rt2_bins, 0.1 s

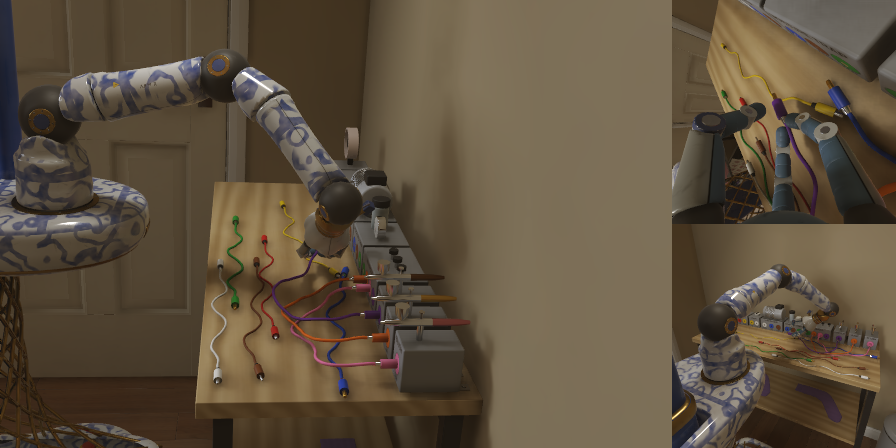R 571 -42 57, -4 77 -64, 1 -64 -77, 22, tips 0 -32 147, 6 7 148, -14 6 147. Base. Camera 405 -1501 660, 13 93 -35, 99 -11 6

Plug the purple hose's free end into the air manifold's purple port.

0 129 124 128 128 127 140 219 128 128 128 128 128 128 128 128 128 128 128 128
